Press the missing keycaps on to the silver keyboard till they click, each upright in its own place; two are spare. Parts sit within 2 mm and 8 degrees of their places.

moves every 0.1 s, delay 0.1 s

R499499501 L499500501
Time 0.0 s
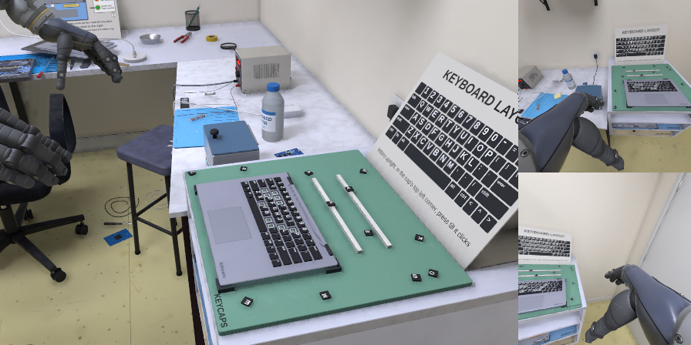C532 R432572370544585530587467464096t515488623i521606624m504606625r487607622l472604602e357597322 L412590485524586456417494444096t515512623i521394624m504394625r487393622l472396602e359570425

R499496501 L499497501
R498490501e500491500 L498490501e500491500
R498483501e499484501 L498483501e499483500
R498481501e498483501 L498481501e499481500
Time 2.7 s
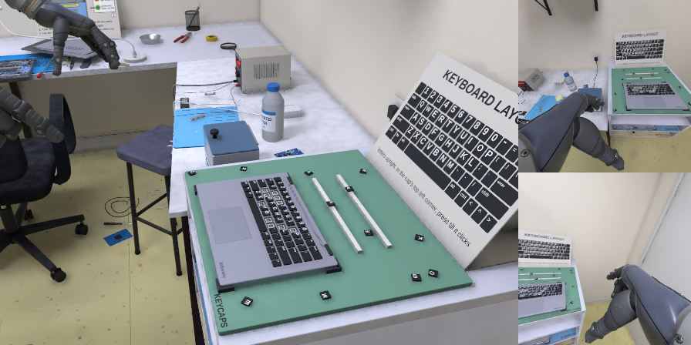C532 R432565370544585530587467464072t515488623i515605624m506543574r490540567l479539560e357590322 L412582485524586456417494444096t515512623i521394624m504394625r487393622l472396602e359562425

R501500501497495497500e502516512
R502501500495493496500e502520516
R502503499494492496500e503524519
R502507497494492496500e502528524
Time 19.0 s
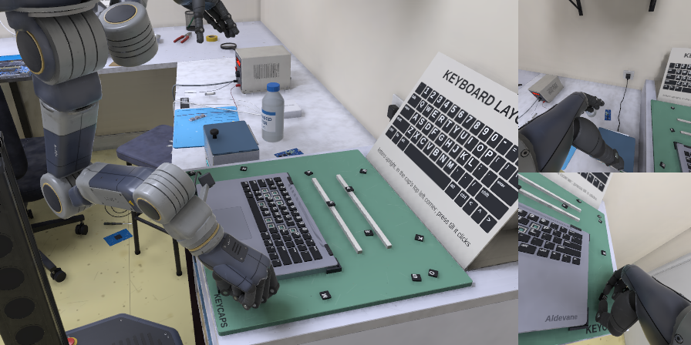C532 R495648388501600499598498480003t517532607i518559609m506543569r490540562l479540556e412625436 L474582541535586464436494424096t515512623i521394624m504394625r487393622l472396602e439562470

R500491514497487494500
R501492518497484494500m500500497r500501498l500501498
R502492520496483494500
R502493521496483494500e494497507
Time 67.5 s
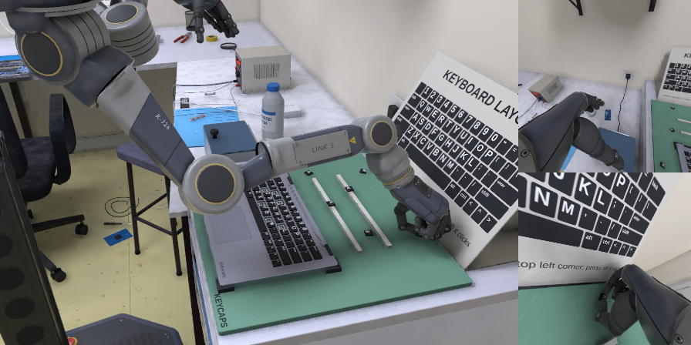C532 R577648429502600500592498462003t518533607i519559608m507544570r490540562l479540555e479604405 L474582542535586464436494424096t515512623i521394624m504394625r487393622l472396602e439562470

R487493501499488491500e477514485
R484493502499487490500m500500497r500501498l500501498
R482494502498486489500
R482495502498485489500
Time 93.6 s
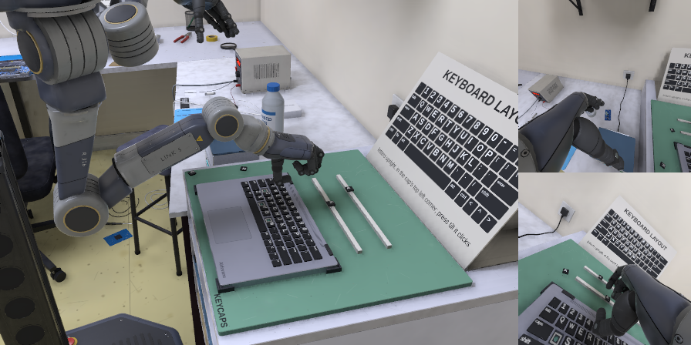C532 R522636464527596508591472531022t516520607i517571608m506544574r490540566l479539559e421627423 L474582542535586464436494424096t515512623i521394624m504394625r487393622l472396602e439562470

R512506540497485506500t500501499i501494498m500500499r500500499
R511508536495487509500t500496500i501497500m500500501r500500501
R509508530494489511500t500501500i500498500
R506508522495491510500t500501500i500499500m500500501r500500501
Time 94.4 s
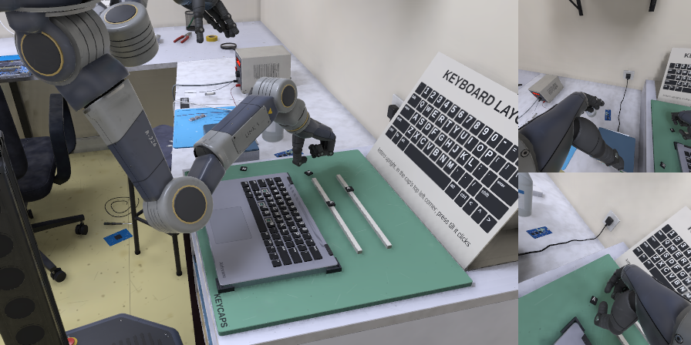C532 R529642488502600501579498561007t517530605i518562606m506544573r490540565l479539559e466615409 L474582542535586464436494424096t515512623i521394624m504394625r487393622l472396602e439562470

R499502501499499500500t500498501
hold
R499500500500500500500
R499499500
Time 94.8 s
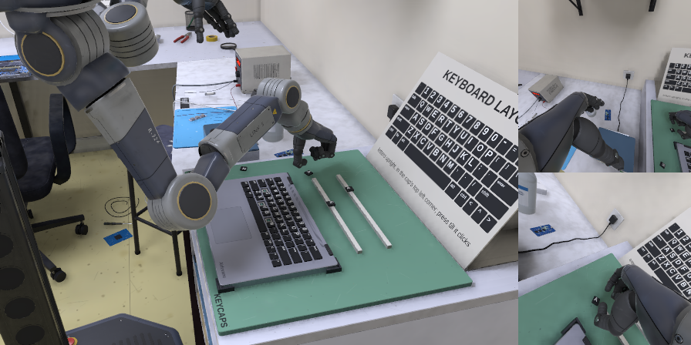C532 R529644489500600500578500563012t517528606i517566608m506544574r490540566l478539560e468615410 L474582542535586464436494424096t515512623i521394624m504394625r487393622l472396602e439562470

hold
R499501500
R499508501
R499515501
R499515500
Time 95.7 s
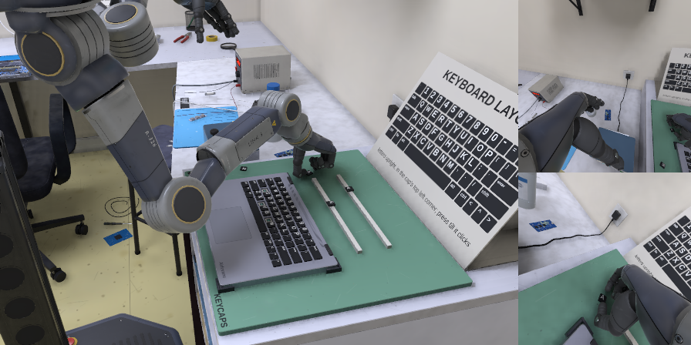C532 R530651489500600500578500563012t517528607i517566608m506544574r490540566l478539560e465616410 L474582542535586464436494424096t515512623i521394624m504394625r487393622l472396602e439562470

hold
hold
hold
Rt500505500i500495500
hold
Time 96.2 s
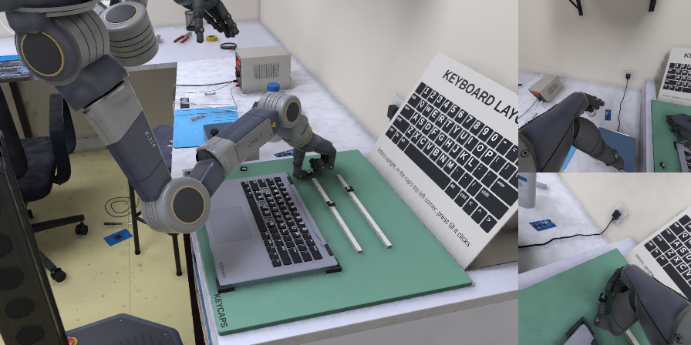C532 R530651489500600500578500562012t517528607i517566608m506544574r490540566l478539560e465617410 L474582542535586464436494424096t515512623i521394624m504394625r487393622l472396602e439562470

Ri501495500
Ri501495500
Rt500501500i500495500
Rt500501500i500495500
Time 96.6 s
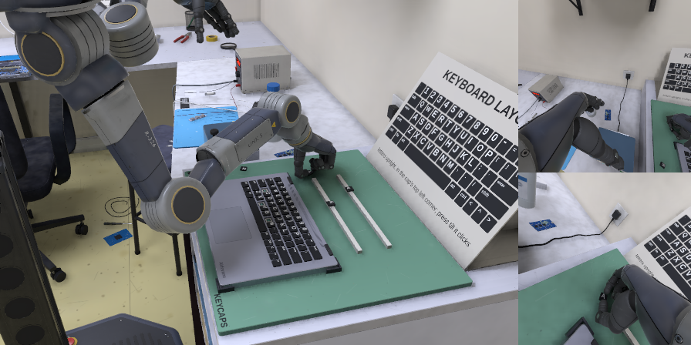C532 R530651489500600500578500562004t517533607i518560608m506544574r490540566l478539560e465617410 L474582542535586464436494424096t515512623i521394624m504394625r487393622l472396602e439562470

Rt500499499i500499499
Rt501501498i501498498m500500499r500500499l501500499
Rt501503498i501497498m500500497r500500497l501500497
Rt501504499
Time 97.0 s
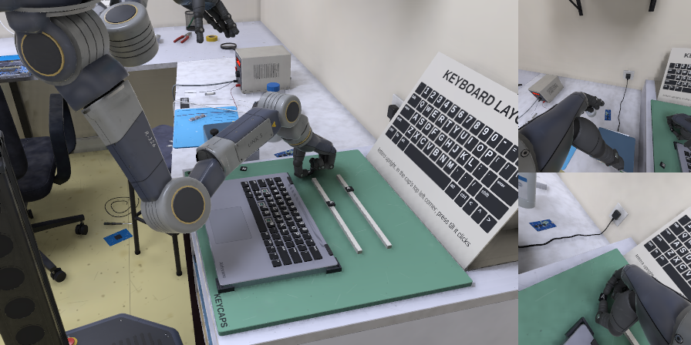C532 R530651489500600500578500562004t518532606i519559608m506544574r490540566l479539559e465616410 L474582542535586464436494424096t515512623i521394624m504394625r487393622l472396602e439562470

R498497500i500496499m500500497r500500497
R498493500t500503498m500500497r500500497l500500498
R498488499501501499500t500504498i501495498m500500497l500500498e503497497
R496484498502502497500m500500497r500500497l500501498
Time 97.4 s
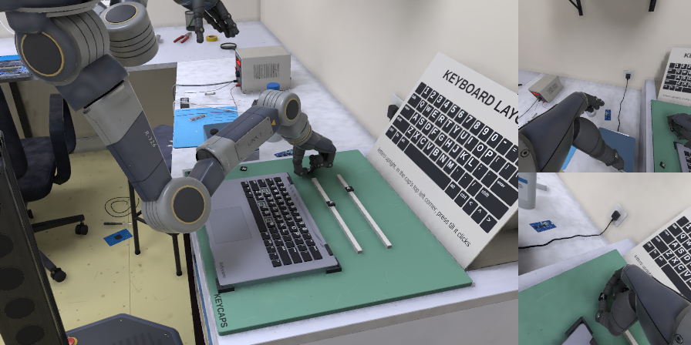C532 R529649489500600500578500562003t518533607i518559608m506544569r490540562l479539556e465616410 L474582542535586464436494424096t515512623i521394624m504394625r487393622l472396602e439562470

R492481494503504495500m500500497r500500497l501501498
R485479490504506493500
R478480484505509492500m500501498r500501498l500501498
R473483479506511493500
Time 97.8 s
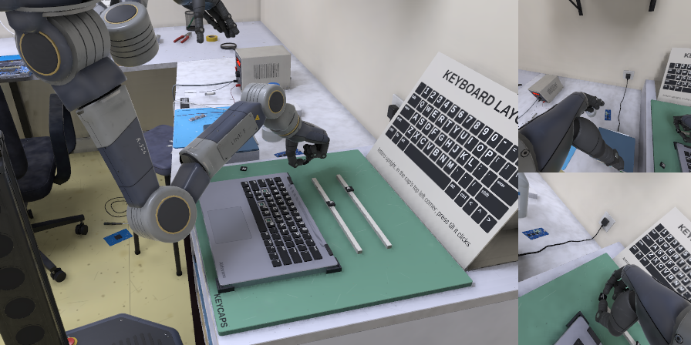C532 R525641486509599506582489556003t518533607i519559608m507544566r490540559l479540554e459619408 L474582542535586464435494424096t515512623i521394624m504394625r487393622l472396602e439562470

R469487476505513496500
R467492473502515500500m500500499r499502499
R468499474499515504500
R472507478496513508500
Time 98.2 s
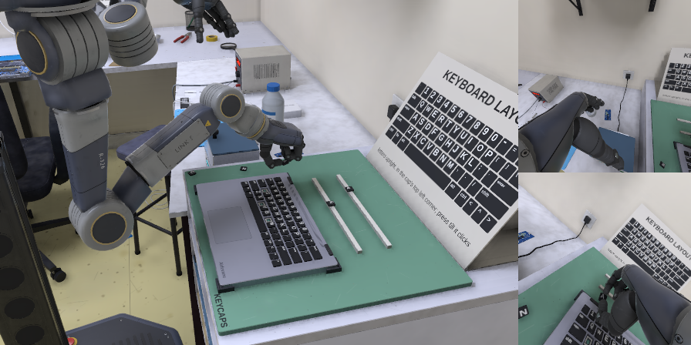C532 R513636475515598510591483537004t518533607i519559608m507545565r490542557l478541552e430627416 L474582541535586464435494424096t515512623i521394624m504394625r487393622l472396602e439562470

R478513482495510509500
R484517486495508509500
R489517491496506507500e491499508
R493515496497503504500e493499507
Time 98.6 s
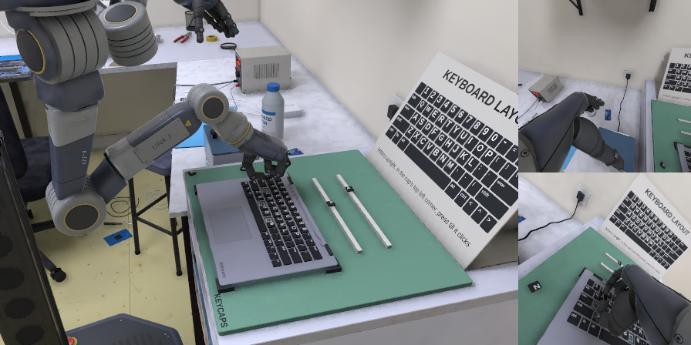C532 R504642467503600502597496523004t518533607i519559608m507544565r490542557l478541552e416626426 L474582542535586464436494424096t515512623i521394624m504394625r487393622l472396602e439562470

R496510499498501502500e496499504
R498506500
hold
hold
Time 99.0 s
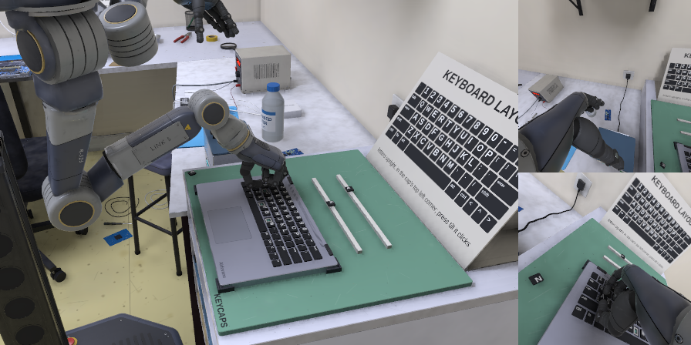C532 R503646466501600500598499522004t518533607i519559608m507544565r490542557l478541552e413626428 L474582542535586464436494424096t515512623i521394624m504394625r487393622l472396602e439562470

hold
R499503499500501500500t500502499i500497499
R500505498t501500500i500499500
R500503498500501500500t500498500i500502500
R499499499t500496501i500503500
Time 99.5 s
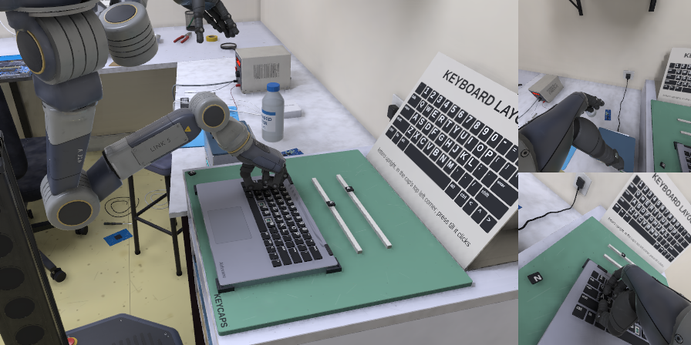C532 R503647466500600500598500521004t518533607i519559609m507544565r490542557l478541552e412626429 L474582542535586464436494424096t515512623i521394624m504394625r487393622l472396602e439562470

R501492501501500498500t500495500i500505500
R505485502502500495500t499493500i499509500m500499502r500500502l500500502
R510482503502500489500t498487500i498516499m500499505r500499504l500500503
R515482504503500485500t496485508i497521509m500499507l500500503
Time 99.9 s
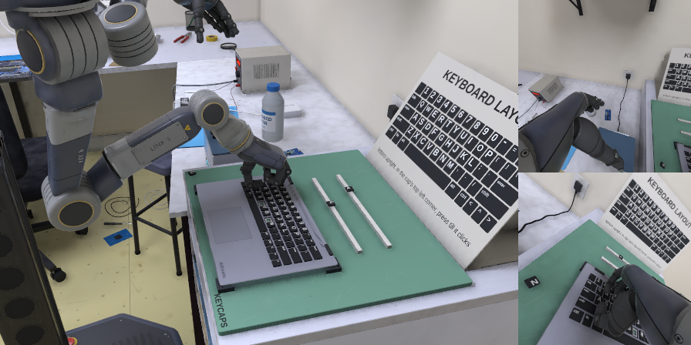C532 R505644466504600501598496520012t518527607i519564609m507544565r490542558l478541553e414626428 L474582542535586464436494424096t515512623i521394624m504394625r487393622l472396602e439562470

R515486505503500486500t498483515i498518516m500500506r500500504l501498503
R512491504502500488500t499486515m500500505r500500502l501498503
R506499502501500493500i500504506r500500502l501499503
R501507501i499502502r500500502l500500502
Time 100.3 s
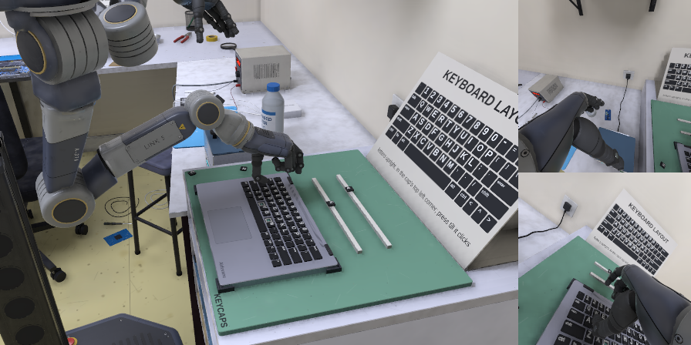C532 R512638468524597505595476520043t515507621i516587623m507543572r490542562l479539557e410625430 L474582542535586464436494424096t515512623i521394624m504394625r487393622l472396602e439562470

R499510500l500500502
R498510500
R499513500r500499501
R500516500
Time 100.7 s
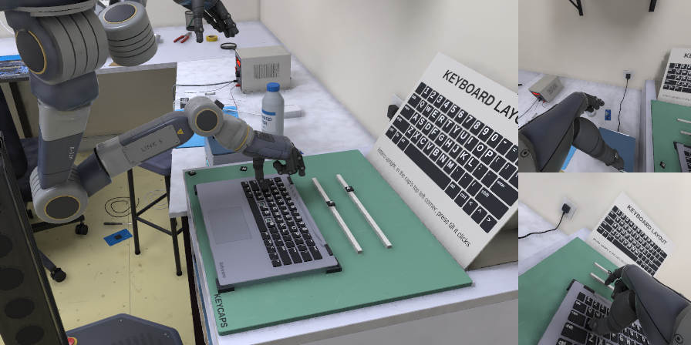C532 R512640469526597506595474520046t515505624i515589625m507543574r490542564l478539559e407624432 L474582542535586464436494424096t515512623i521394624m504394625r487393622l472396602e439562470

Rt500497500r500499501
Rr500499501
R503515500t500494500
Rt500493501
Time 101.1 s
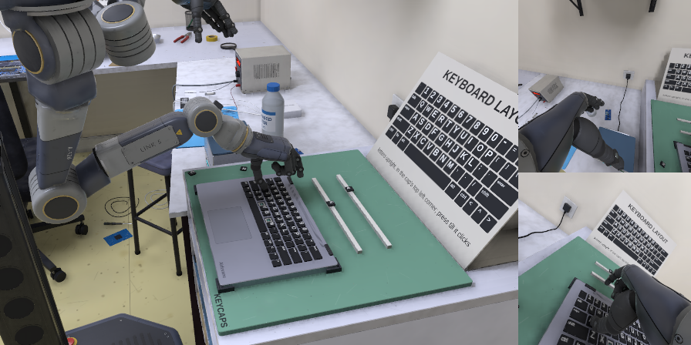C532 R512641468524597506595475520043t515508623i515589625m507543574r490540566l478539560e407624431 L473582542535586464435494424096t515512623i521394624m504394625r487393622l472396602e439562470

R502513500t500496499i500497495
R502505500t500503493i501489482
R501497502500501498500t500508484i501489483e496499504
R497487506502503497500t500510485i501491488e493497507
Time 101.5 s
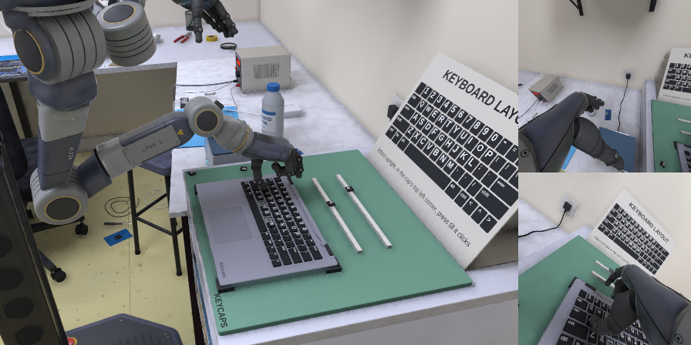C532 R512641468523597505595476520041t516507621i515583619m507543574r490540566l478539560e408625431 L473582542535586464436494424096t515512623i521394624m504394625r487393622l472396602e439562470

R489483511504505498500t500510490i501490497e491496507
R480486520506508501500t501509497i501490500e490495509
R474493528506510504500t501510499i500495500e490494513
R473499530504511507500t501505500e490493519
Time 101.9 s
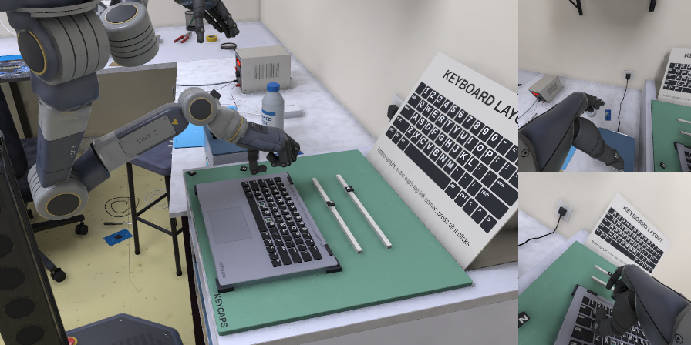C532 R508636474524597509596475511021t516520607i517570608m507543574r490540566l478539560e405623434 L474582542535586464436494424096t515512623i521394624m504394625r487393622l472396602e439562470

R473504531503511509500t500502499i501495498m500500499r500500499l501500499e488489527
R476508529500510510500t500496500i500498500m500500501r500501500l501500500
R479510525496509511500t500501500r500501500
R484510519495507510500t500504499i500496499m500501500l500500499
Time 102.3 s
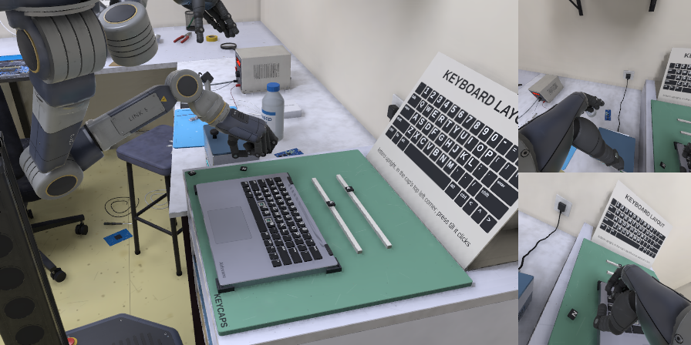C532 R496637487513599509599487494014t517525606i518566607m507543574r490540566l479539559e400618446 L474582542535586464436494424096t515512623i521394624m504394625r487393622l472396602e439562470

R488510514495505508500t501513496i502489495m500500497r500500497l500500498
R492510509496504505500t500501500i500498500m499500500r500499500l500499500
R496509505498503503500t500498501i499504502m500500501l500500501
R498506501499501502500r500500502
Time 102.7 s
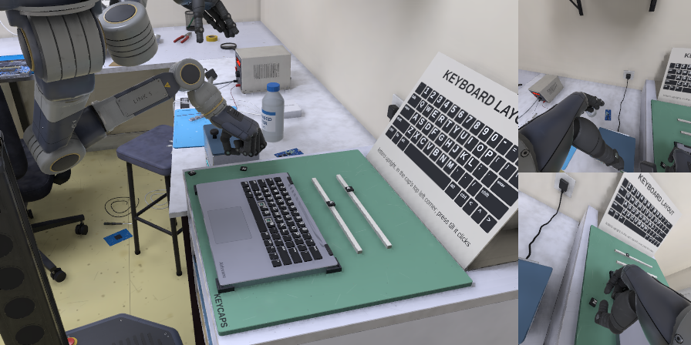C532 R490642493502600501599498486004t517532604i519559605m506543573r490540564l479539558e398613457 L474582542535586464436494424096t515512623i521394624m504394625r487393622l472396602e439562470

Rt500498501
R499501499
Ri500501500
hold
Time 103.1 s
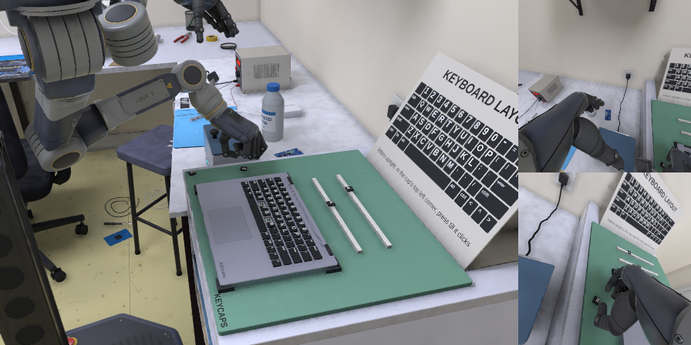C532 R490644494500600500599500485012t517528606i517566608m507544574r490540566l478539560e399612458 L474582542535586464436494424096t515512623i521394624m504394625r487393622l472396602e439562470

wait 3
R500500499
hold
R499500499
hold
hold
R499508499
R500515499
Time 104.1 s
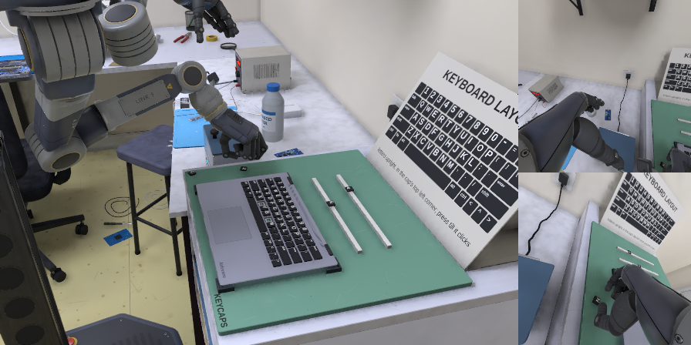C532 R490644494500600500599500485012t517528607i517566608m507544574r490540566l478539560e399613457 L474582542535586464436494424096t515512623i521394624m504394625r487393622l472396602e439562470

R500515499
R499511499
R499507499
R499504500
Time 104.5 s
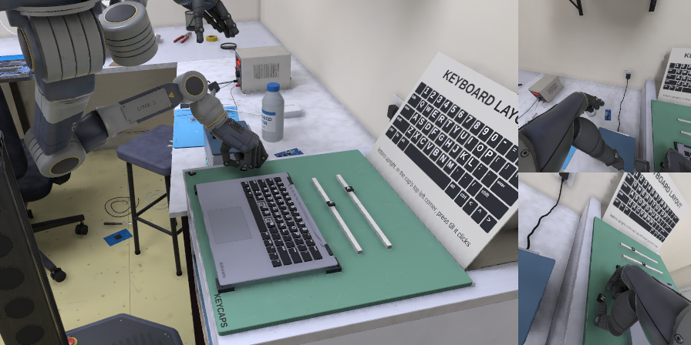C532 R490650493500600500599500485012t517527607i517566608m507544574r490540566l478539560e399614455 L474582542535586464436494424096t515512623i521394624m504394625r487393622l472396602e439562470

hold
hold
hold
Rt500505500i500495500
hold
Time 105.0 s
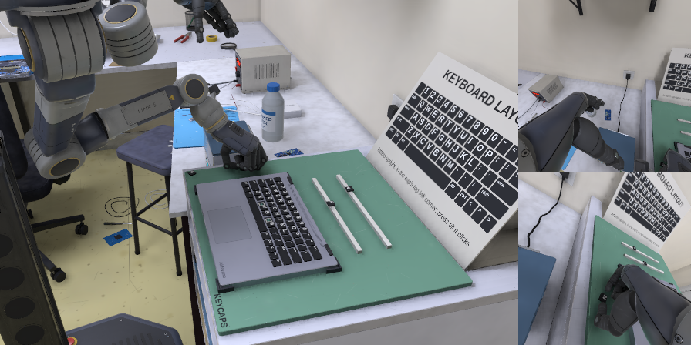C532 R490651493500600500599500485012t517528607i517566608m507544574r490540566l478539560e399614454 L474582542535586464436494424096t515512623i521394624m504394625r487393622l472396602e439562470

hold
Ri501495500
Rt500501500i500495500
Rt500501500i500495500
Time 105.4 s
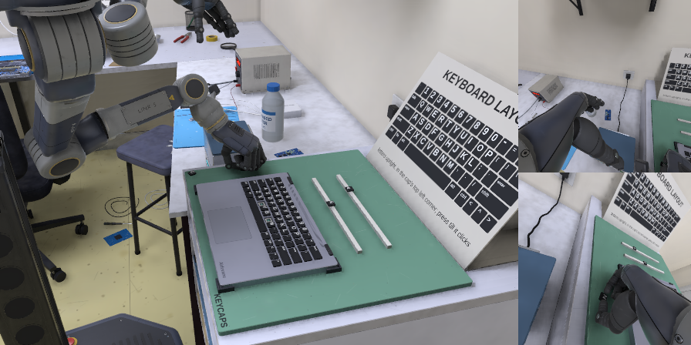C532 R490651493500600500599500485004t517533607i518560608m507544574r490540566l478539560e399614454 L474582542535586464436494424096t515512623i521394624m504394625r487393622l472396602e439562470

Rt500499500i500499500
Rt501501498i501498498m500500499r500500499l500500499
Rt501503498i501497498m500500497r500500497l501500497
hold
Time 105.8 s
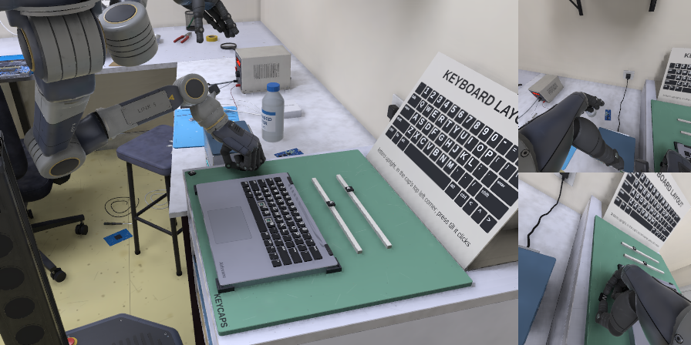C532 R490651493500600500599500485004t517532607i518559608m507544574r490540566l478539560e399614454 L474582542535586464436494424096t515512623i521394624m504394625r487393622l472396602e439562470

R499498499t500504498i500496498m500500497r500500497
R499494499m500500497r500500497l501500498
R499491499501498499500m500500497l500500498
R499491498502496498500t500503498i501495498m500500497r500500497l500500498
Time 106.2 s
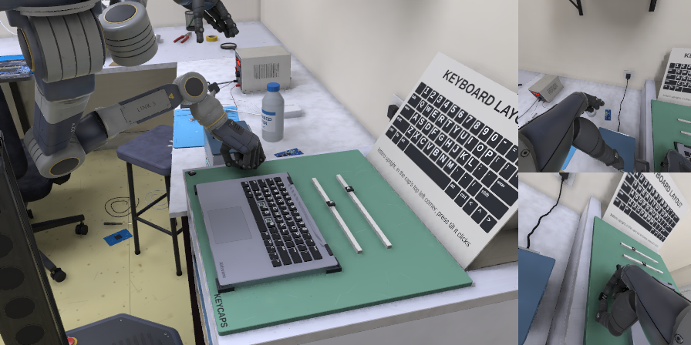C532 R490650493500600500599500485004t518533606i518559608m507544570r490540562l479539556e399614455 L474582542535586464436494424096t515512623i521394624m504394625r487393622l472396602e439562470

R500492494503493496500m500500497r500500497l500500498
R500493491505489494500
R501492488506487493500m500500497r500501498l500501498
R502492486506486492500
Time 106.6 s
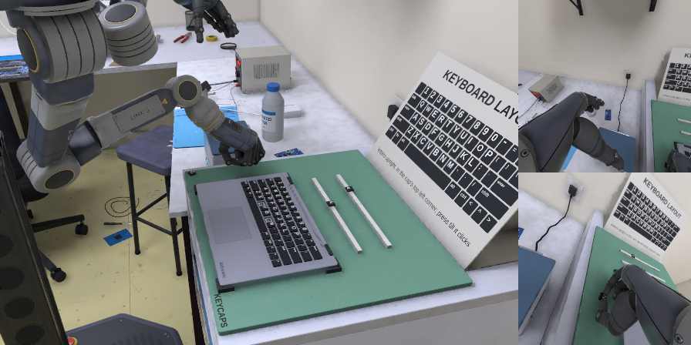C532 R491646491507600507600493498004t518533606i518559608m507544566r490540559l479539554e398617446 L474582542535586464435494424096t515512623i521394624m504394625r487393622l472396602e439562470

R502492485505485491500
R502493484504484491500m500501499r500501499l500501499
R502495484502485491500e486496477
R502496483501485490500e486495481
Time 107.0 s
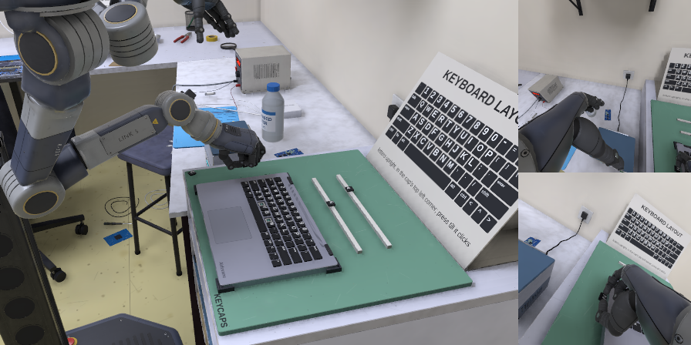C532 R492643485517597517596480520004t518533607i518559608m507544564r490541558l478541552e396620430 L474582542535586464435494424096t515512623i521394624m504394625r487393622l472396602e439562470

R503496482500485490500
R503496481499485491500
R503497481497484492500
R504497481496484492500
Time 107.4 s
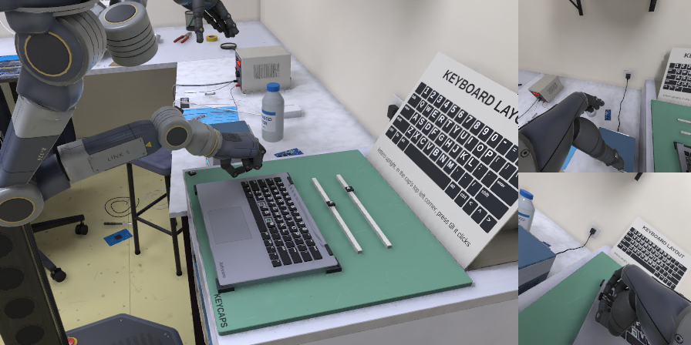C532 R494641477526594521585467542004t518533607i518559608m507545564r490542557l478541552e391618422 L474582542535586464435494424096t515512623i521394624m504394625r487393622l472396602e439562470

R505497481494484493500
R504497481493484495500
R504497482492484496500
R504498482492484496500
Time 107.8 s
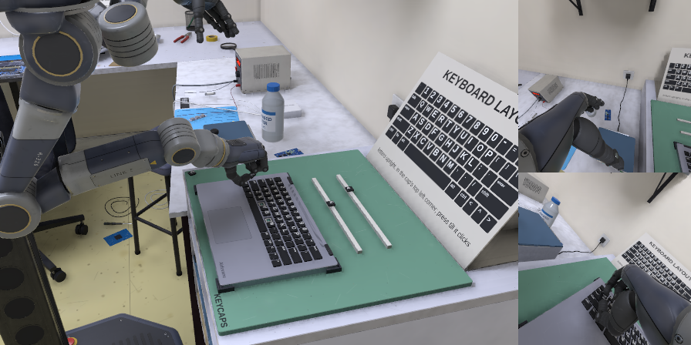C532 R497640469530593520568464564004t518533607i518559608m507545564r490542557l478541552e394619415 L474582542535586464435494424096t515512623i521394624m504394625r487393622l472396602e439562470

R504499482492484497500
R504499483492483498500
R504499483491483499500
R504499483491484500500
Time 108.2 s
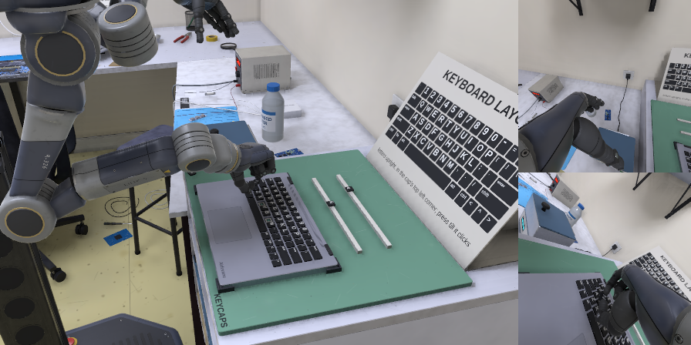C532 R499640461530594516548471583004t518533607i518559608m507545564r490542557l478541552e401622416 L474582542535586464436494424096t515512623i521394624m504394625r487393622l472396602e439562470

R504500483491484501500
R504501483492484502500
R504501483492484504500
R505501484492484505500
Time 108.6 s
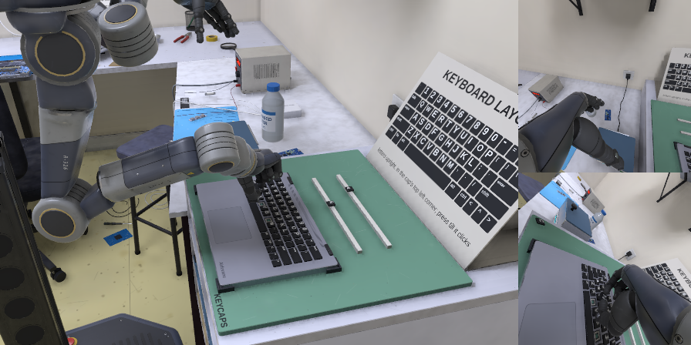C532 R501640453525596511527482595004t518533607i518559608m507545564r490542557l478541552e414626421 L474582542535586464436494424096t515512623i521394624m504394625r487393622l472396602e439562470

R505502485492484506500
R504502485493484507500
R504503485494484507500
R504505487495484508500
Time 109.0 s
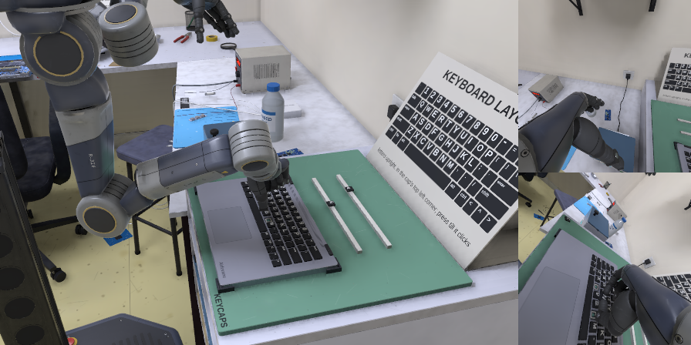C532 R503641446515599505503494600004t518533607i518559608m507545564r490542557l478541552e431627426 L474582542535586464436494424096t515512623i521394624m504394625r487393622l472396602e439562470

R504505490496486507500e528496491
R503504493497490506500e518497478
R501504493497492505500e512497474
R500505496498494504500e509497480
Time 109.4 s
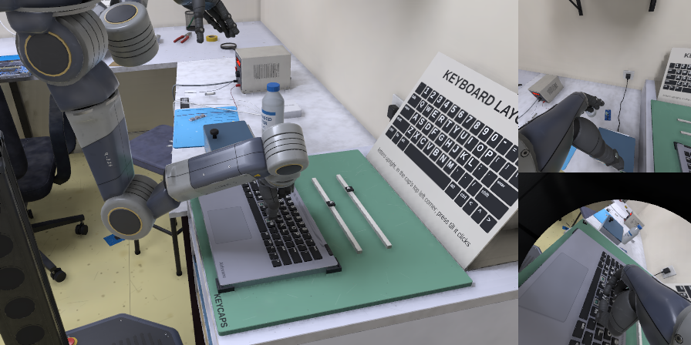C532 R505644442504600501485499599004t518533607i518559608m507545564r490542557l478541552e443626422 L474582542535586464436494424096t515512623i521394624m504394625r487393622l472396602e439562470

R499505498499496503500e506498488
R499503500500497501500
R499502501
R499501501500500500500t499503498r499501500
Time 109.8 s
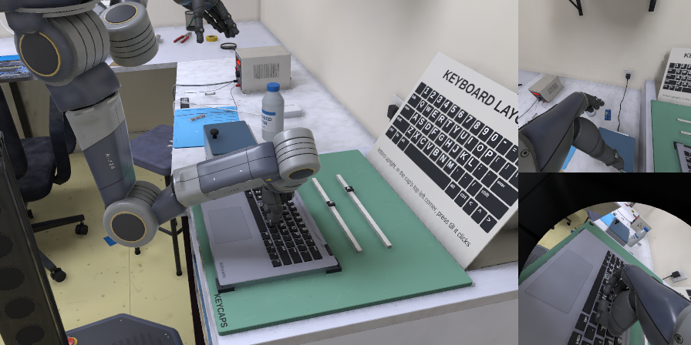C532 R505646440500600500478500598004t518533607i518559608m507545564r490542557l478541552e446625416 L474582541535586464436494424096t515512623i521394624m504394625r487393622l472396602e439562470

hold
hold
hold
hold
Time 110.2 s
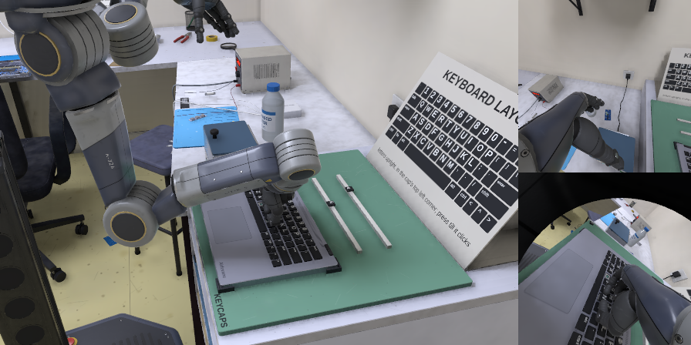C532 R505646441500600500479500598004t517533607i518559608m507545564r490542557l478541552e446625416 L474582541535586464436494424096t515512623i521394624m504394625r487393622l472396602e439562470

R498499501
hold
R498499501
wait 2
R499502501500502500500t500501499i501497498
R499504501500503500500t500501500i500499500
R499502501t500498500i500501500
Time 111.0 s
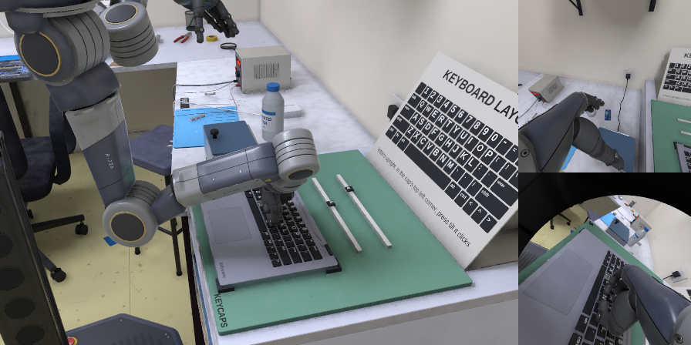C532 R505646441500600500480500598004t517533607i518559608m507545564r490542557l478541552e445625417 L474582541535586464436494424096t515512623i521394624m504394625r487393622l472396602e439562470

R499498501500501500500t500497500i499503500
R498491503502500500500t500495501i499505500
R497484506505500500500t499490501i498513500m500499505r500498503l500499503
R496482512510500502500t497482504i497519502m500499507r500498504
